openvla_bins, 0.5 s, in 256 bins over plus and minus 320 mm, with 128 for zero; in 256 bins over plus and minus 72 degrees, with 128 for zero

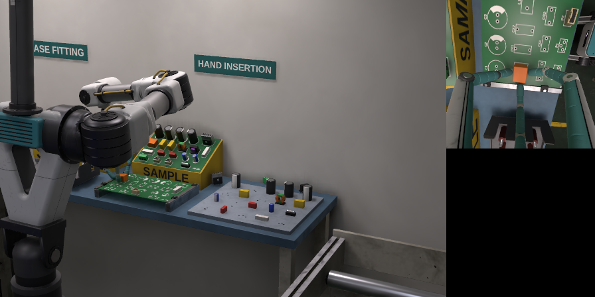R -344 94 2239, 7 96 28, -78 23 -58, 32, tips 0 -26 199, 21 12 199, -16 8 197. Base. Camera 1604, 0 -95 -30

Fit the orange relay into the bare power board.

128 126 127 128 128 128 59 128 128 128 128 128 128 126 129 129 128 128 128
